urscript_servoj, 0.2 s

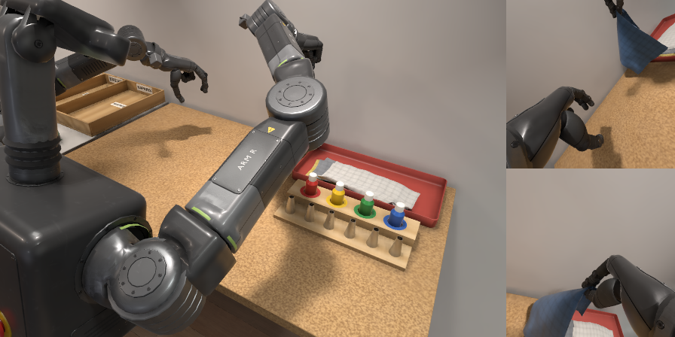R joints 127 9 -93 52 59 -74 60, 762 -85 1069, 33 -9 -94, 91 -23 35, 0, tips 13 39 123, 24 49 125, 6 54 125, -10 43 56, -22 42 51. L joints 104 51 -69 92 77 -62 17, 652 220 968, 23 -11 -97, -87 41 -26, 60, tips 15 -9 124, 24 -84 126, 6 -84 125, -10 -40 66, -22 -39 60. Torso joints 142. Base. Camera -102 -462 1380, 71 43 -56, 54 -84 3
servoj([2.2090, 0.1528, -1.6213, 0.9102, 1.0308, -1.2887, 1.0488]) # right
rq_move(255) # right
set_thumb([0.013, 0.039, 0.123]) # right
set_index([0.024, 0.049, 0.125]) # right
set_middle([0.006, 0.054, 0.125]) # right
set_ring([-0.010, 0.043, 0.056]) # right
set_little([-0.022, 0.042, 0.051]) # right
servoj([1.8197, 0.8949, -1.2032, 1.6085, 1.3465, -1.0750, 0.2948]) # left
rq_move(96) # left
set_thumb([0.015, -0.009, 0.124]) # left
set_index([0.024, -0.084, 0.126]) # left
set_middle([0.006, -0.084, 0.125]) # left
set_ring([-0.010, -0.040, 0.066]) # left
set_little([-0.022, -0.039, 0.060]) # left
set_torso([0.142])
set_base([0.000, 0.000, 0.0000])

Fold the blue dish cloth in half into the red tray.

set_thumb([0.017, 0.055, 0.117]) # right
set_index([0.020, 0.037, 0.121]) # right
set_middle([0.006, 0.047, 0.121]) # right
set_ring([-0.010, 0.042, 0.056]) # right
set_little([-0.021, 0.041, 0.051]) # right
set_little([-0.021, -0.039, 0.059]) # left
set_base([0.000, 0.000, 0.0003])
